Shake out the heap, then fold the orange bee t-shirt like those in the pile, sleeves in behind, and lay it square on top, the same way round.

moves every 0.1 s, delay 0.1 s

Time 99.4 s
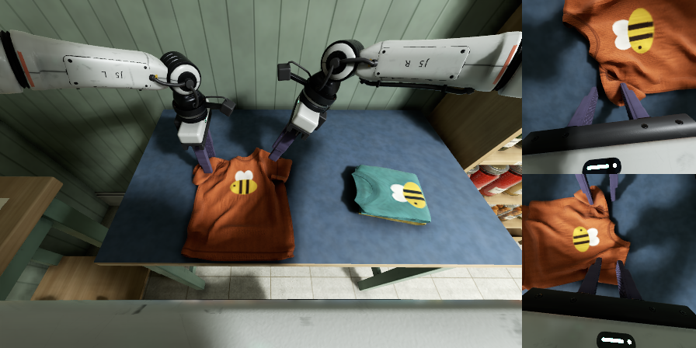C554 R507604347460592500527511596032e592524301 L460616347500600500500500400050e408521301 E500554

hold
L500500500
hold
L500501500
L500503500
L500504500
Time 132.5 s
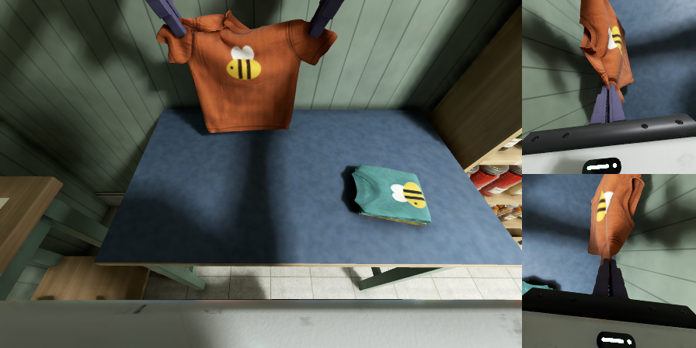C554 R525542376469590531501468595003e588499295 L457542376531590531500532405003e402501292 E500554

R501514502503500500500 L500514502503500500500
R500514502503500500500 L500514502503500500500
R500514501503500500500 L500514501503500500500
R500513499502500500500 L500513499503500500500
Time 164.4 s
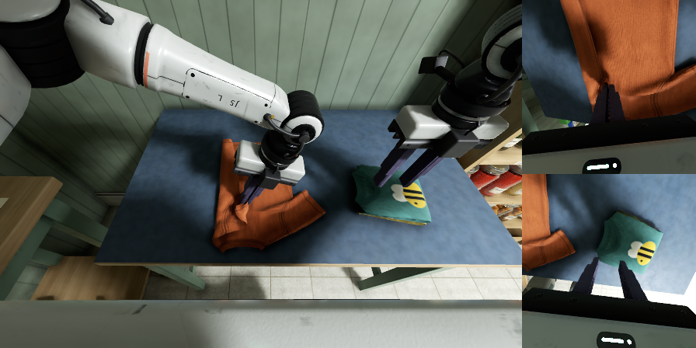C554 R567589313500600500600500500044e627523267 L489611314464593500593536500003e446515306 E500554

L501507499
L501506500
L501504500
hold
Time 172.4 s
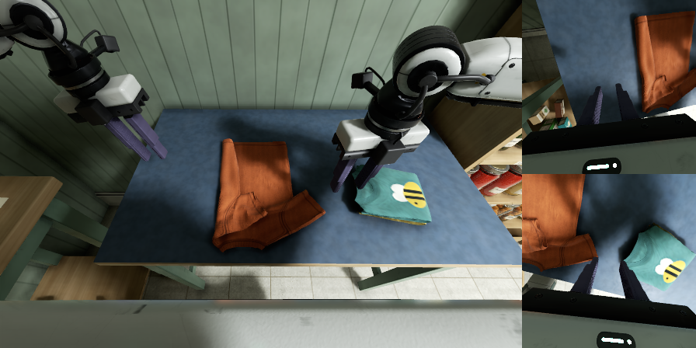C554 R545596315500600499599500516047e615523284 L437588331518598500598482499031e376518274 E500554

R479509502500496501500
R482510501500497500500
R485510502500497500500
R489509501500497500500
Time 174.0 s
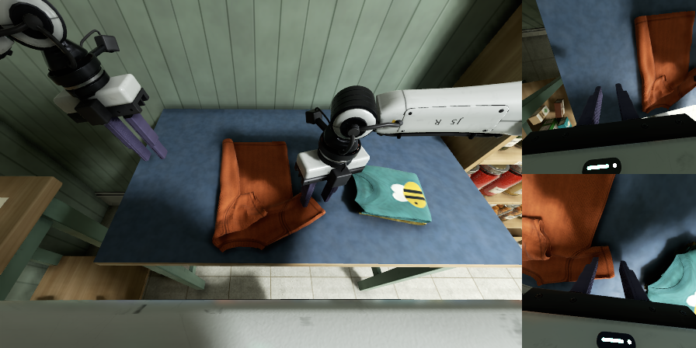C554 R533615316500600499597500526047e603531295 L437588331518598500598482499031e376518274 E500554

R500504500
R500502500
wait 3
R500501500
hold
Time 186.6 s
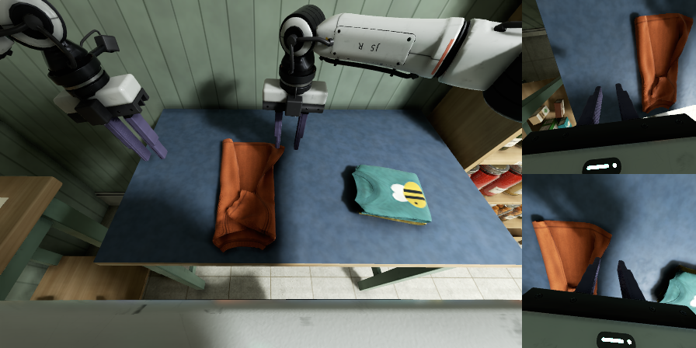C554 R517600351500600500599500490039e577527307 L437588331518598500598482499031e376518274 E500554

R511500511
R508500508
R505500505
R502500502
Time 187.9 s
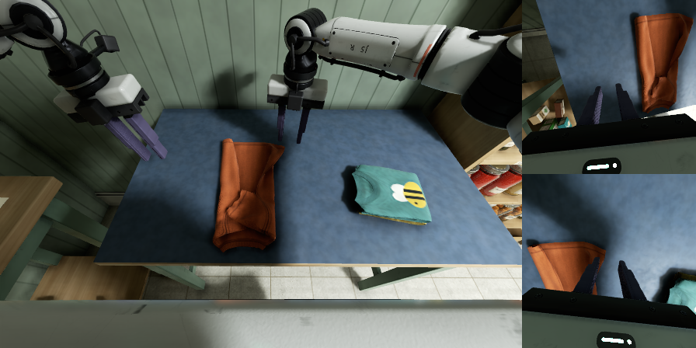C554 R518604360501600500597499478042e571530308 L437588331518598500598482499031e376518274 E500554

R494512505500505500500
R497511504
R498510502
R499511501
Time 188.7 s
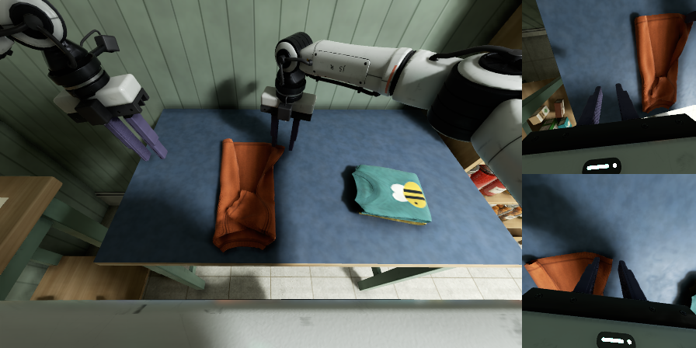C554 R515614363500600500595500469042e565536309 L437588331518598500598482499031e376518274 E500554

R500505500
hold
hold
hold
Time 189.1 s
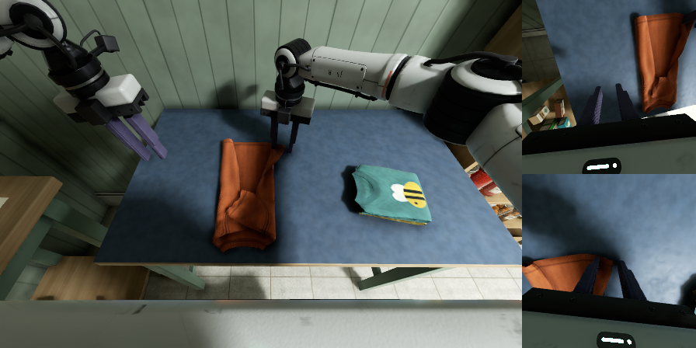C554 R515616363500600500595500469042e565537309 L437588331518598500598482499031e376518274 E500554

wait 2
R500501500
R500502500
hold
R500501500
R500501500500500500493
hold
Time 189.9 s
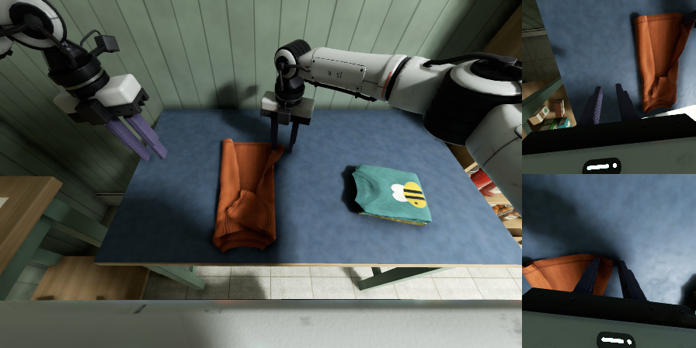C554 R515617363500600500595500469042e565537309 L437588331518598500598482499031e376518274 E500554

R499501501500500500488
R498501501
R497500500500500500487
R498500500
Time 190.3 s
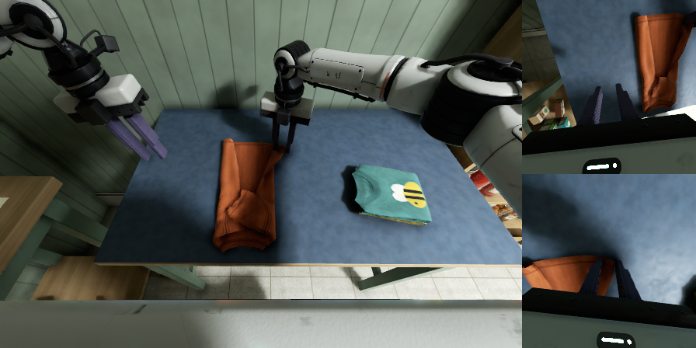C554 R515617363500600500595500469030e564537309 L437588331518598500598482499031e376518274 E500554

R498501501500500500495
R498502501
R498502501500500500495
R498501501
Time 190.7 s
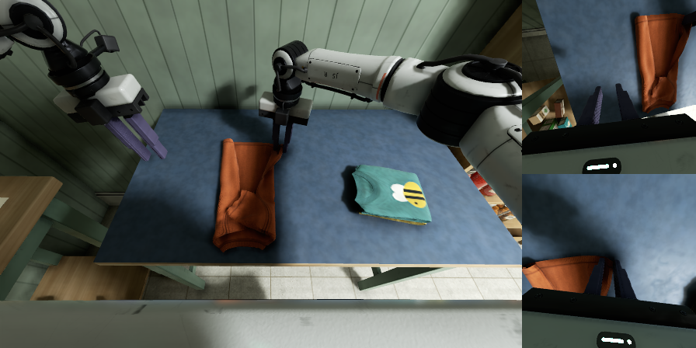C554 R514618364500600500595500469020e563538309 L437588331518598500598482499031e376518274 E500554

R498502500500500500494
R498502500
R498502501
R498503501500500500497
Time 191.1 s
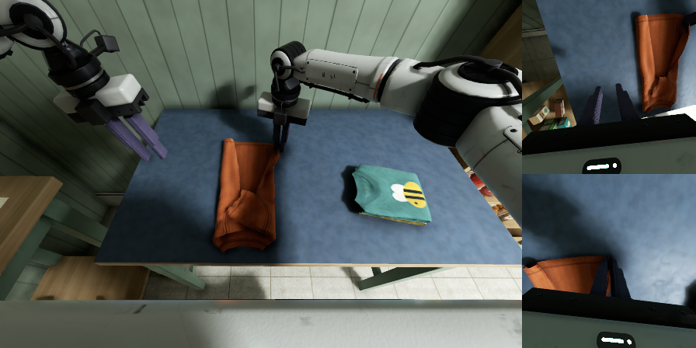C554 R513618364500600500595500469008e562538309 L437588331518598500598482499031e376518274 E500554

R498503500
R498503500
R498503500
R498503500
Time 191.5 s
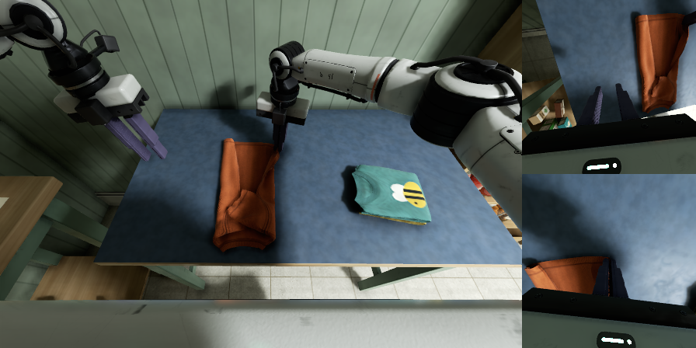C554 R512618365500600500595500469003e561538309 L437588331518598500598482499031e376518274 E500554

hold
hold
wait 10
R500502500500499500500
R499500501501498500500
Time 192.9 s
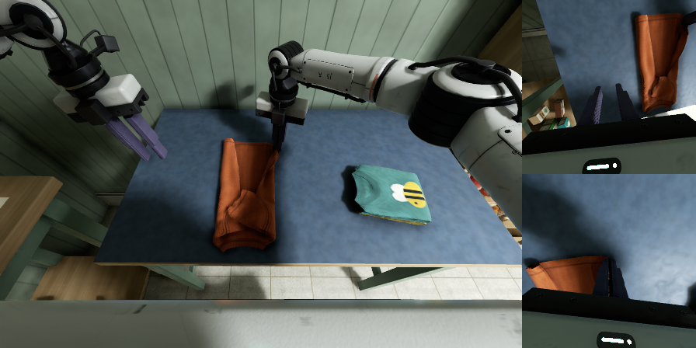C554 R512618365500600500595500469003e561538309 L437588331518598500598482499031e376518274 E500554

R498497502501497500500
R498493503502496500500
R498491503503495500500
R498490503503494500500
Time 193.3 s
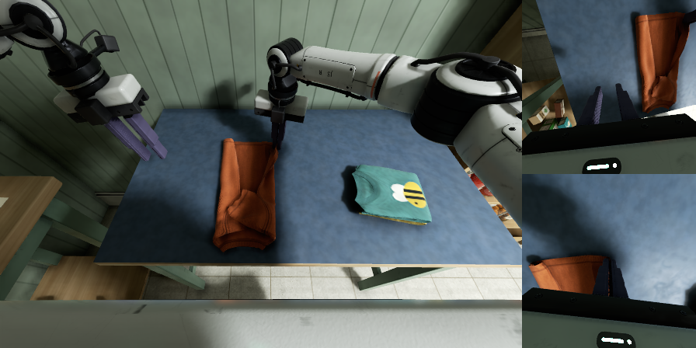C554 R511616365500600503597501474003e561537309 L437588331518598500598482499031e376518274 E500554

R497491503503494500500
R497492503503495499500
R497494502503495499500
R495495502503495499500
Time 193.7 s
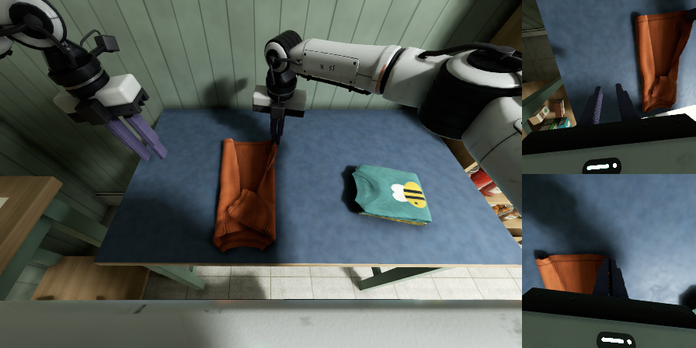C554 R510612367500600507598501483003e562535309 L437588331518598500598482499031e376518274 E500554

R494495502503495498500
R492495502503495497500
R492495501503495496500
R492496501503495495500
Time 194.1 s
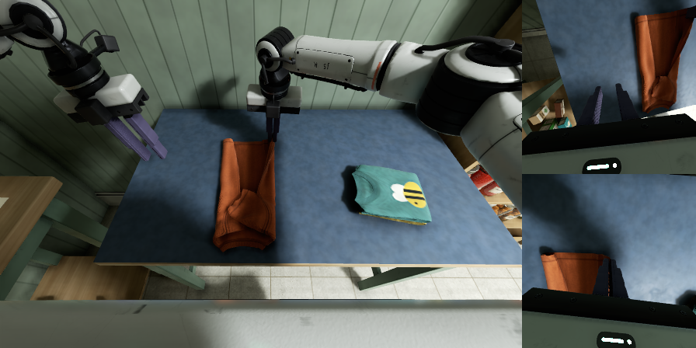C554 R507610367503599512600498490003e560533309 L437588331518598500598482499031e376518274 E500554

R492497501503496495500
R492498501503497496500
R492500501503498496500
R492502501503499495500
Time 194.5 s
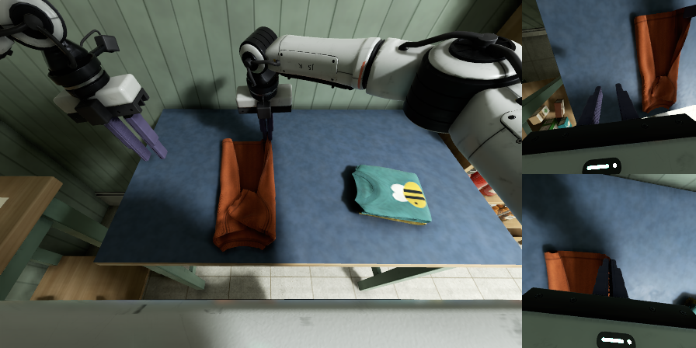C554 R503609368509598517600491496003e555531309 L437588331518598500598482499031e376518274 E500554

R492504501503499495500
R492506500503499494500
R492507500503500494500
R492507500503500494500
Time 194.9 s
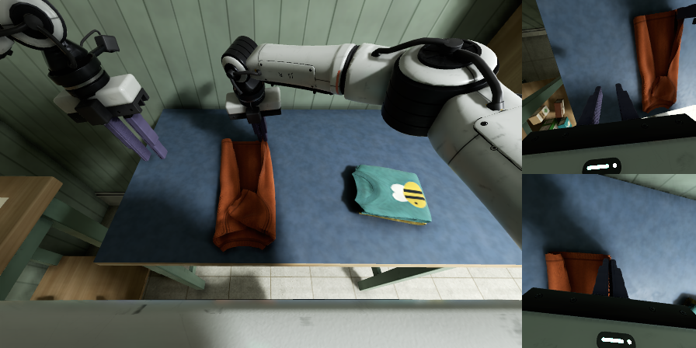C554 R499611368517596521599483497003e547532308 L437588331518598500598482499031e376518274 E500554

R494506500503499495500
R494506500502499495500
R496505500501500496500
R497503499
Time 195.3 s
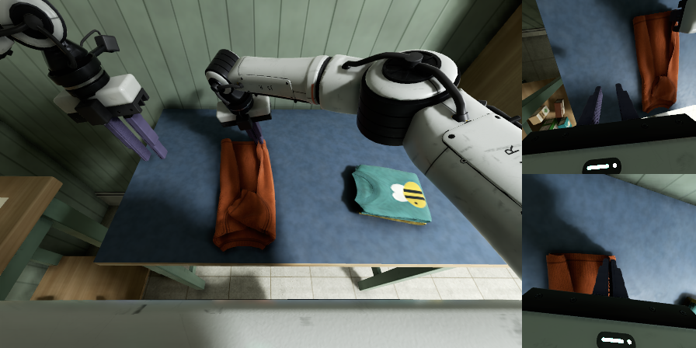C554 R497614368525594525597476496003e539534306 L437588331518598500598482499031e376518274 E500554

R499501500
hold
hold
hold
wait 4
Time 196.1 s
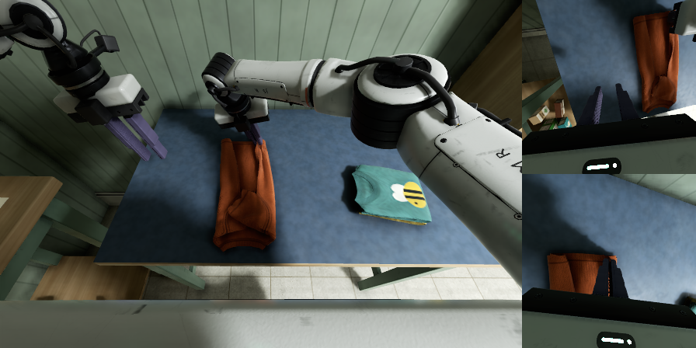C554 R496614368525593525597475496003e537535306 L437588331518598500598482499031e376518274 E500554

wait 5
R500500500500500500506
hold
R500499500501499502513
R500499501501499503500
R500499501500500503500
R498500500500500503500
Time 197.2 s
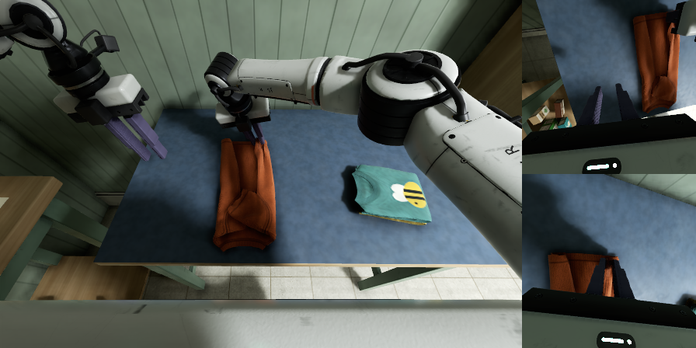C554 R496614368523594526597477497016e540534307 L437588331518598500598482499031e376518274 E500554

R498501500500499503500
R497501500500499503500
R494501500500500504500
R492501499500500505500
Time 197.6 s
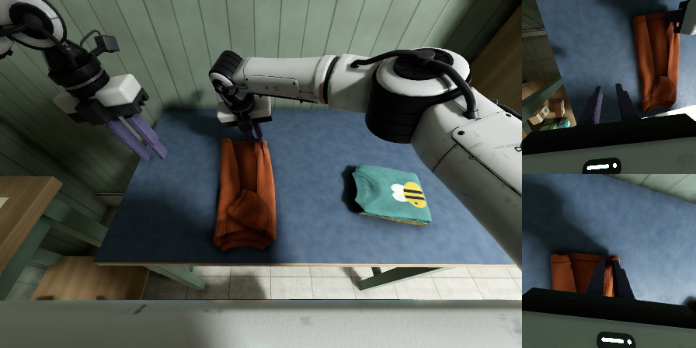C554 R495614368518595526598482498016e542534307 L437588331518598500598482499031e376518274 E500554

R491501499500499505500
R491501500500499506500
R490501500500499506500
R490501499500499506500
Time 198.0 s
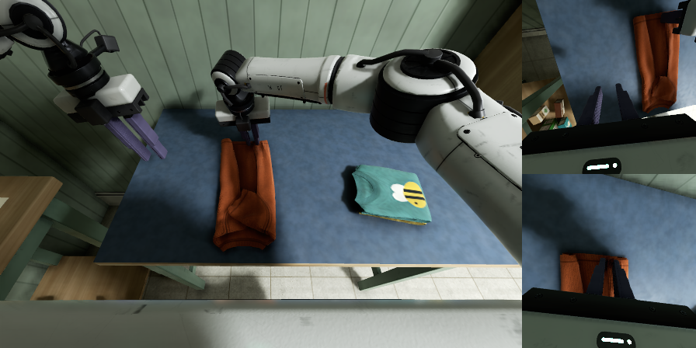C554 R492614368511596526599489498016e545534308 L437588331518598500598482499031e376518274 E500554

R491500499500499506500
R494500500500500505500
R495500499500500504500
R497496499499499503500
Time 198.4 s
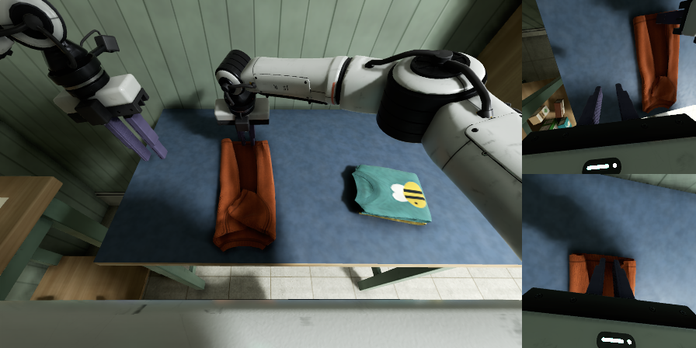C554 R488614368502596526600498499016e547535308 L437588331518598500598482499031e376518274 E500554

R500491499499499502500
R502485498499498502500
R502481497499498502500
R502479498498499501500
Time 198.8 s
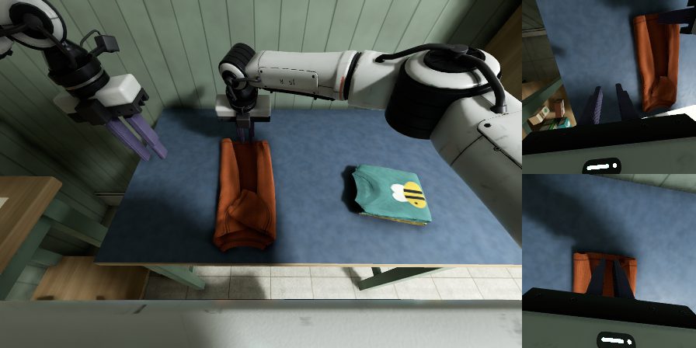C554 R487611367498597525600502501016e551533309 L437588331518598500598482499031e376518274 E500554

R502480498498498501500
R502484498
R502489498
hold
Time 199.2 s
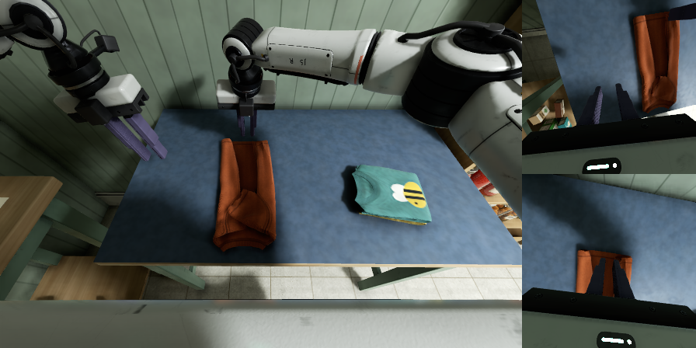C554 R488602366496597523600504504016e554529309 L437588331518598500598482499031e376518274 E500554

R500499500499500500500
hold
hold
R500500499500499500500 L500500500500501500500
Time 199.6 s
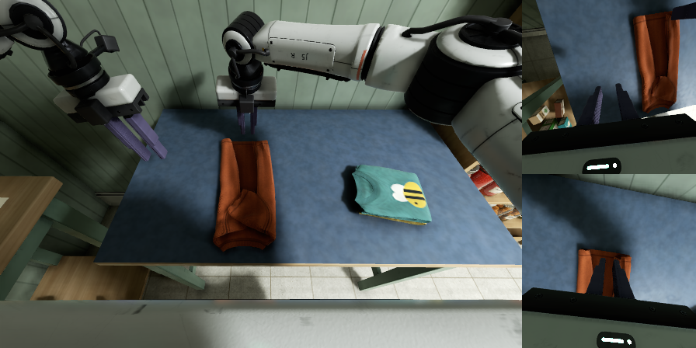C554 R489601366496597523600504504016e554528309 L437588331518598500598482499031e376518274 E500554

R501500497500498500500 L501500499500502500500
R502500495500496500500 L502501498501503500500
R503500493500495500503 L503501497501505500500
R503500491500493500500 L503501496502507499500
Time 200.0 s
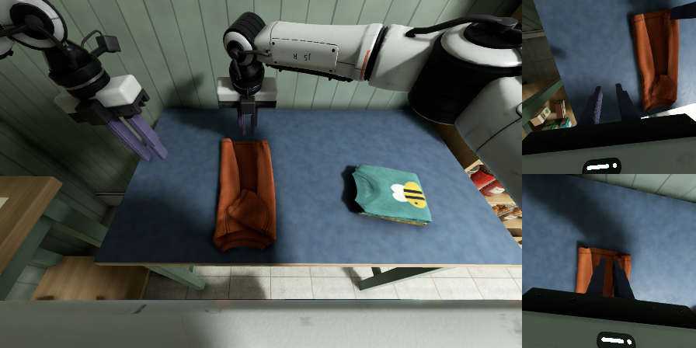C554 R489601364495597522600504507016e555528309 L438589330518598500598482496031e376518274 E500554

R504500489499491500505 L504501494502509499503
R505499487499490500500 L505501494502510499500
R505499485499489500503 L507501494502511499504
R506500483500488500500 L507502493503512499500
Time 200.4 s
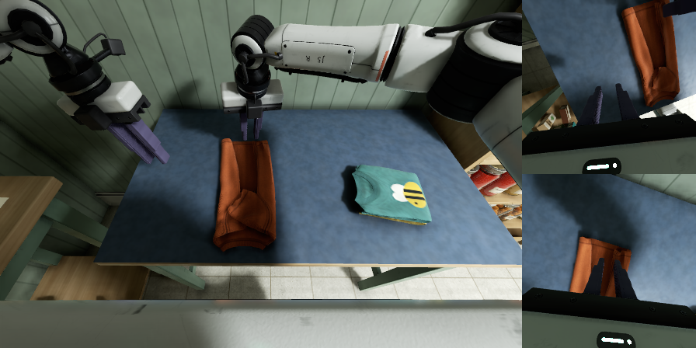C554 R491601360492597521598504520021e561528309 L439589328519598500597481483031e375519273 E500554

R506500482500487500503 L507502492503513499503
R507500480499486499500 L507502491503514498500
R507500479499485499503 L508502490504515498500
R507500478500484500500 L508502490504516499500
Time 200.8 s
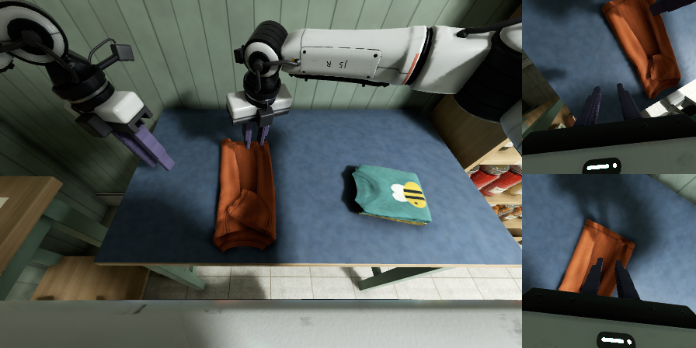C554 R493601352488597519592503539027e569527308 L443590325521598501591481463037e374520272 E500554

R508499477500484501503 L509502490504517499505
R509500476500483500500 L510503489504517498500
R508500475500483500504 L510503489504517498500
R508500475500483501500 L509503489505517499500e498499497
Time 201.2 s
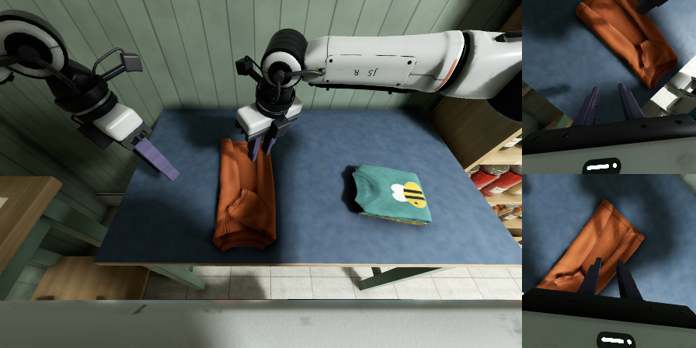C554 R497600341484597516579503561033e579527306 L447591320523597502578482440042e373521271 E500554

R508500475501482501503 L510503488505517499504
R508500475501482500500 L511503488505517498500
R508500474501483501504 L511504488505517498500
R508499474501484501500 L510504488505516499500
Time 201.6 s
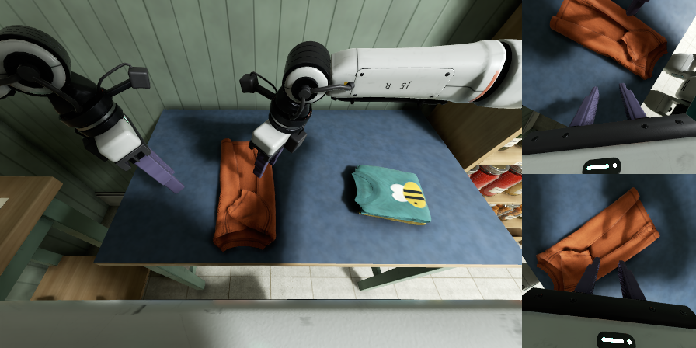C554 R501601330479597513560502580040e587528304 L451592315526596503559486421046e372522270 E500554

R508499475501484501500e517498492 L511503488505516499504
R508500476502484501500e515499492 L510504488505516499500
R507500476502485501505e515500492 L510504488504515499500
R507500476501485501500 L511504488504514498500
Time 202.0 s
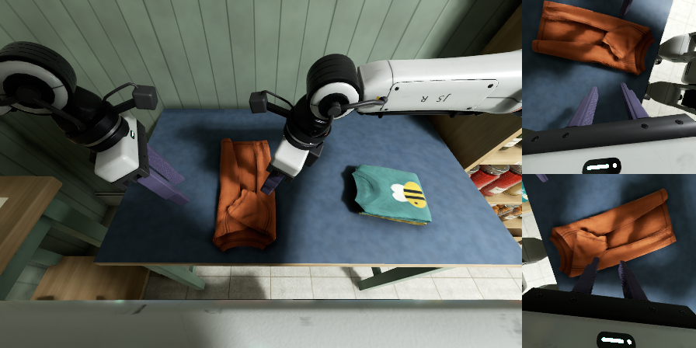C554 R504600319474596510538501592044e595527300 L456594310528596504537493408050e372523270 E500554

R507500477501486501500 L511504489505513499503
R506500479502488501500 L510504489505512499500
R505499480502489501504 L510504489504511499500
R505500481501490501500 L509505489503510499500
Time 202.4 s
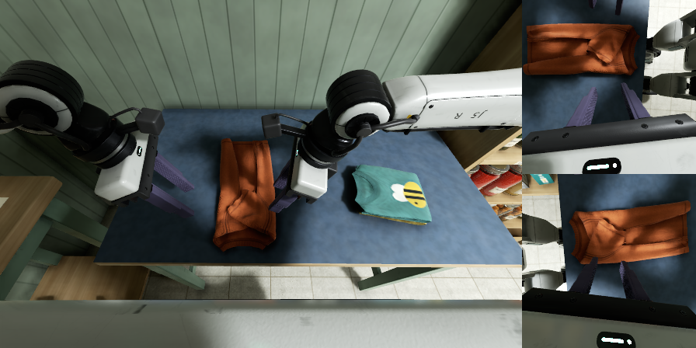C554 R507600309471595507518498598049e601528296 L461596305531595505518499402053e372524270 E500554

R504500482501491501500 L509505490503509499500
R504500484501493501500 L509504491503507500500
R503500486501494501500 L508504491502506500503e502497504
R502500488501496501500 L508505491501504500500
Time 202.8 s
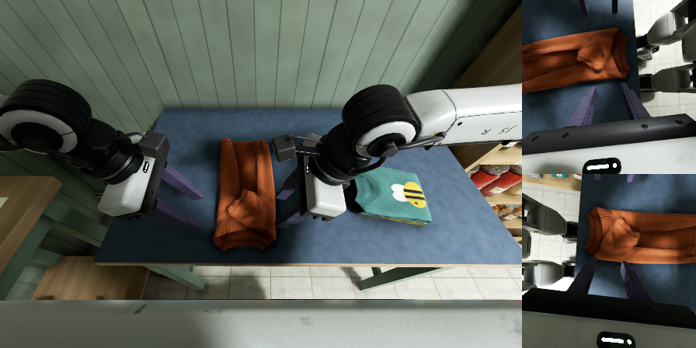C554 R509600301468595505505496600053e605529294 L465598300532595505504504400053e373525271 E500554

R501500489500498500500 L508505493501502500500
R499502491500499500500 L508506493501501500500
R497504492 L508507493
R495507492 L508509492
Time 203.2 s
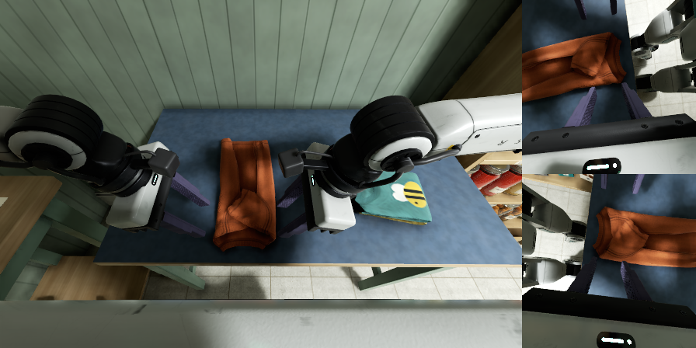C554 R510600296467594505500495600053e607529293 L468600297532595506500506400056e375525274 E500554

R493509492500500499500e489501508 L508510492
R492511493e486500509 L507511493501500500500
R491512494501500499500e488505509 L507511494501500501500
R492512495e488508508 L507510494
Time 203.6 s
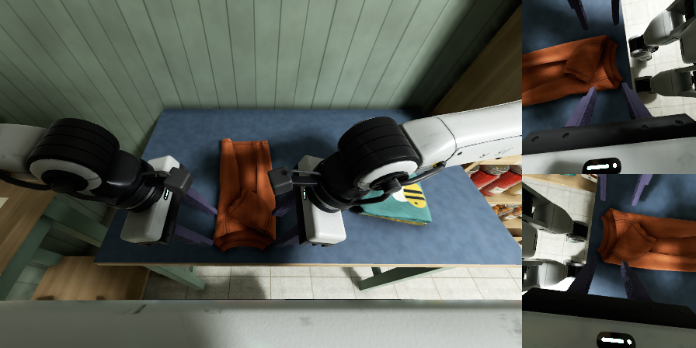C554 R507604293468595505500495600053e603530296 L472605293532594506500507400056e377526278 E500554

R492510495 L506508495
R494507496 L504506496501500500500
R496505498501500500500 L502505498
L501502499
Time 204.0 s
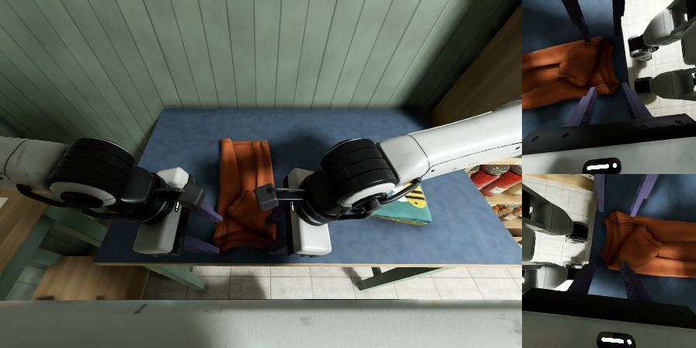C554 R503608291469595506500494600053e598533299 L474608291531595507500507400056e380528282 E500554

R500501500
hold
R500500500
hold
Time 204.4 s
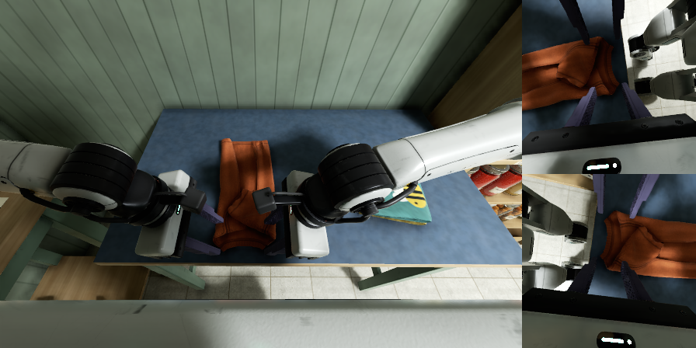C554 R503609291469595507500493600053e597533299 L474609291531595507500508400056e380528282 E500554

R500502500500500499500 L500502500500500501500
R500504500500500498500 L501504500500500502500
R499507500500500497500 L501507500500500503500
R499509499501500496500 L501510499501499503500
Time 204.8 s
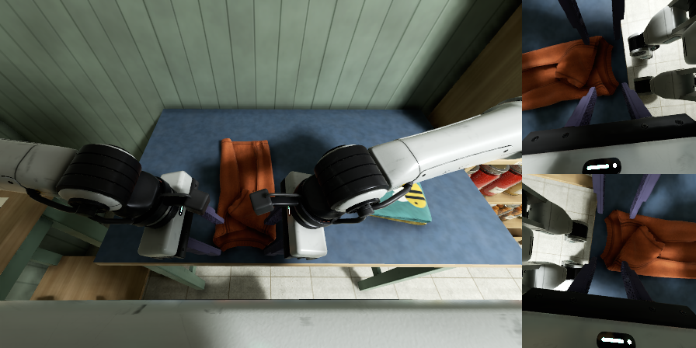C554 R503610291471595507500493600053e596534300 L475610291529595507499508400056e381528283 E500554

R499510499501501496500 L501511499501499504500
R499510499501501497500 L501510499501500504500
R500508499501500497500 L501508500500500503500
R500505500 L500505499500500502500
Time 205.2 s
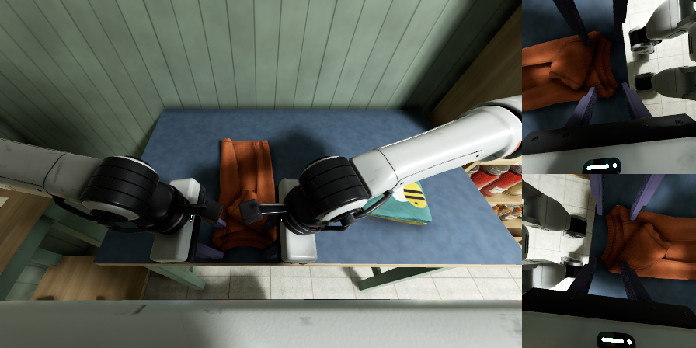C554 R502615290476597508500492600053e591535302 L475615290524597508500509400056e386530288 E500554

R500503500500500499500 L500503500
L500501500
hold
hold
hold
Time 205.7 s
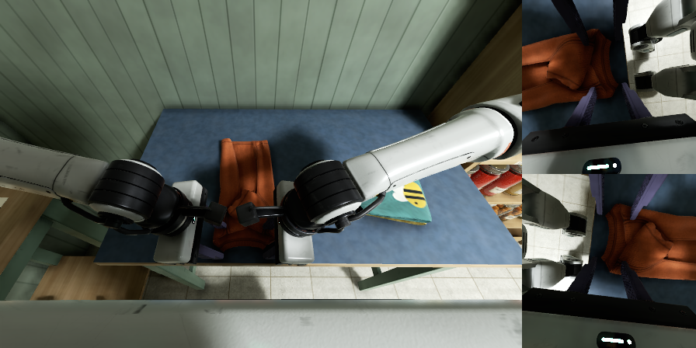C554 R503616290477597508500491600053e589536303 L475616290523597508500509400056e387531289 E500554

R500501500 L500501500
R499501500 L501502500
R499501500 L501503500
R500501500
R500501500 L500502500
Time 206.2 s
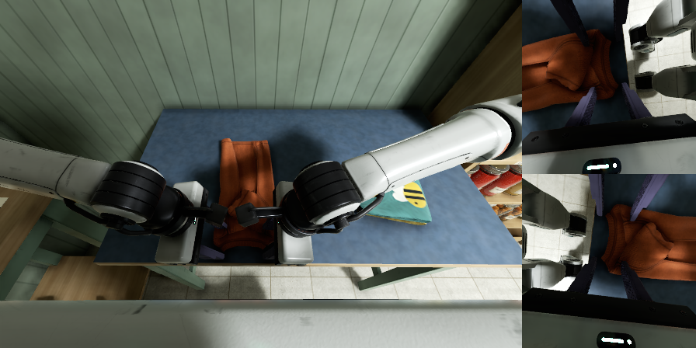C554 R502616290477597508500491600053e589536303 L475616290523597508500509400056e388531289 E500554

R500501500 L501503500
hold
R500502501500500500496 L500502501500500500493
R500502502 L500502502
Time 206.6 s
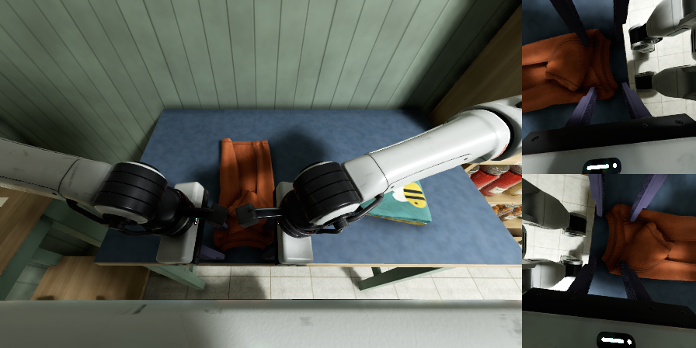C554 R502616290477597508500491600053e589536303 L475617290523597508499509400056e388532290 E500554

R499500503500500500489 L500502503500499500487
R500500503 L500502503
R500500502500500500492 L500502504500500500490
R500501503 L500502505501500500490
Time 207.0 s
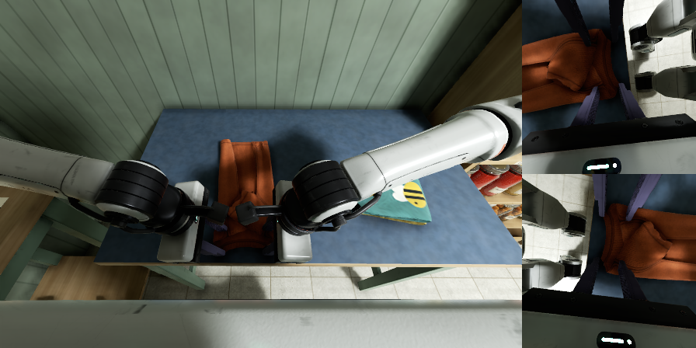C554 R502617291478597509500491600035e589537303 L475617291522597508500508400034e388532290 E500554

R499501503500500500495 L500501503500500500496
R500501502 L500502502
R500502502500500500493 L500502502500500500493
R500502503 L500502502
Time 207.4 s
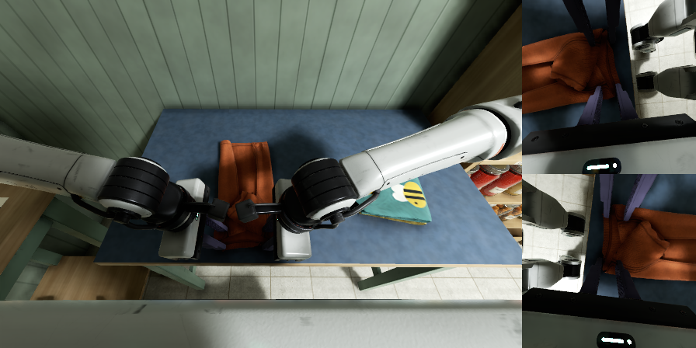C554 R502617292477597509500491600023e589537303 L476617293523597509500509400023e388532290 E500554

R500501503500500500494 L500502502499500500494
R500501503 L500502503
R500502503499500500493 L500503502500500500493
R500502503 L499503503
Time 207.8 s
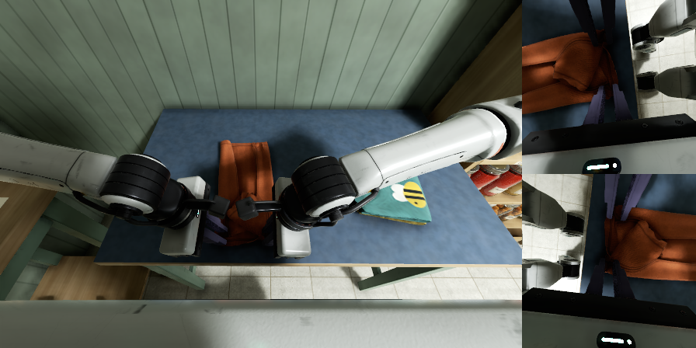C554 R502617293477597509500491600011e589537303 L476617294523597509500509400011e388532290 E500554

R500502503500500500496 L499503502499500501496
R500503504 L499503503
R501503504 L499503503500500500500
R501502503 L499502503
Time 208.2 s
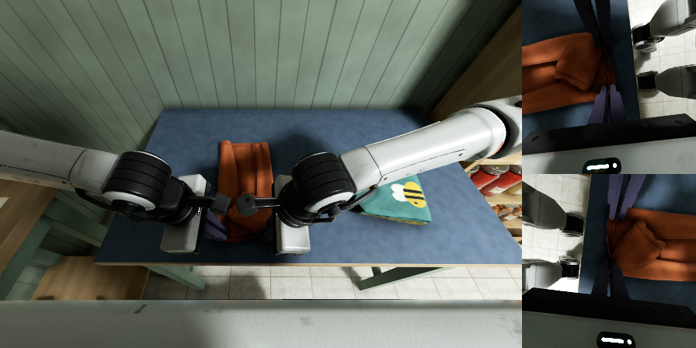C554 R502617294477597508500492600006e590537303 L476617295522597508500509400007e388532290 E500554

R501503503
hold
R501503501500501499500
L500503501
